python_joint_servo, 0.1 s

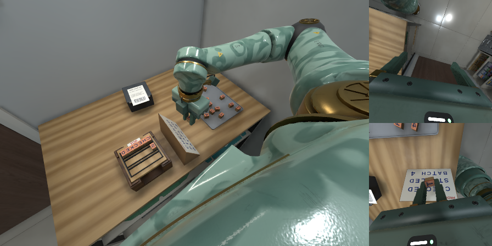R joints 83 65 -87 136 -135 106 122, 344 -249 148, 0 0 -100, -99 -10 0, 21. L joints 22 128 -16 115 152 -92 38, 334 461 348, 0 0 -100, 0 100 0, 110. Torso joints 316. Base. Head -40 56. Camera 129 -46 560, 43 -36 -83, -65 -76 0
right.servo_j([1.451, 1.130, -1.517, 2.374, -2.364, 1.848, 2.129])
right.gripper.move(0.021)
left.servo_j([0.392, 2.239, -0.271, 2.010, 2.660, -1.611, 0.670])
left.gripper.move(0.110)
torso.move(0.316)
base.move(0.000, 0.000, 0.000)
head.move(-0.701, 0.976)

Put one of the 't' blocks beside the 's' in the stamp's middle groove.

right.servo_j([1.474, 0.925, -1.526, 2.330, -2.385, 1.904, 2.315])
right.gripper.move(0.000)
left.servo_j([0.395, 2.240, -0.272, 2.009, 2.663, -1.613, 0.669])
